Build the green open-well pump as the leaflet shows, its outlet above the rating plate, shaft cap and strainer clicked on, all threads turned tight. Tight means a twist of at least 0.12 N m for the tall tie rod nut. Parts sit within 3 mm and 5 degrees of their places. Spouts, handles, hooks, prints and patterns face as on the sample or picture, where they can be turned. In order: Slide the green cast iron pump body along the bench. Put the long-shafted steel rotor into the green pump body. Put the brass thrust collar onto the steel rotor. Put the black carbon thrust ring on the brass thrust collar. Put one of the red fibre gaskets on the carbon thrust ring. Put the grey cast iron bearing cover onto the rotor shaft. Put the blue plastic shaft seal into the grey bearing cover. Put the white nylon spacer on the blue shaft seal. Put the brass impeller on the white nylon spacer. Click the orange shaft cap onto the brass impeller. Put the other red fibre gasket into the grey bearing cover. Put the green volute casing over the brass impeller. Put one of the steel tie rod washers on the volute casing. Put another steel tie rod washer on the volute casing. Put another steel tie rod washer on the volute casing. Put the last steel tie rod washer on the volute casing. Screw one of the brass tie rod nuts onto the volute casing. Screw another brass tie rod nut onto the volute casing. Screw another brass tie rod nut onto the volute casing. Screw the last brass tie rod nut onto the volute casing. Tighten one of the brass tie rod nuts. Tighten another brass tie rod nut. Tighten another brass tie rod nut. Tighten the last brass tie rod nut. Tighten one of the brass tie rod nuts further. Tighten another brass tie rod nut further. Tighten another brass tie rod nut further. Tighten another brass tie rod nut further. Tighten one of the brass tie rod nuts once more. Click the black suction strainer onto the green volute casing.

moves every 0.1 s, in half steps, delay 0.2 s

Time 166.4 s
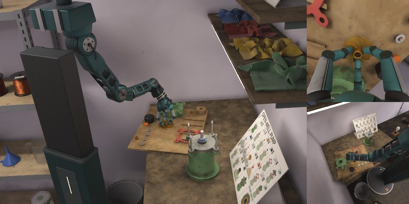C528 R496752654500600500409500543031t500477653i520512653m479512653e438679614

Rt500512493i482490489m517490489
R500502500t500519489i474485482m524486483
R500492500t500518489i474485482
R500478497t500515492i477487485m520489487
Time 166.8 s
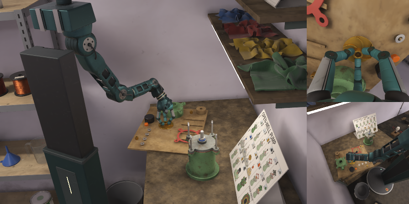C528 R496752654500600500410500543022t500482652i518510653m484509652e438679614

R503454492501502499500t500513493i479488486m515491490
R508428483501504499500t500515492i477487485m517490489
R514412466500506500500t500513493i480488487m514492491
R521406448500508500500t500515492i477487485m517490489
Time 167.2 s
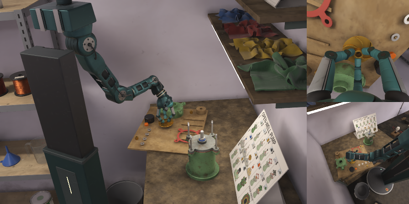C528 R497746653500600500410500543019t500483651i517510652m486508650e437679613

R527412433500510500500t500517491i475485483m519489487
R528420424500514500500
R531424418500514500500
R532430414500514500500
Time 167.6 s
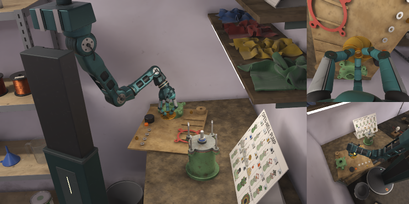C528 R501728642500600500413500549019t500483651i517510652m486508650e437681608

R535436411499516501500
R535438408499516501500
R536442407499516499500
R536446404499516499500
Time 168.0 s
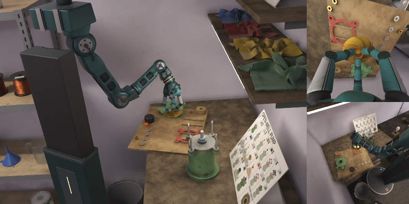C528 R508714624500600501419499559019t500483651i517510652m486508650e441681603

R536448404500518500500
R538448402500518500500
R538452402497518500500
R536456401497516500500
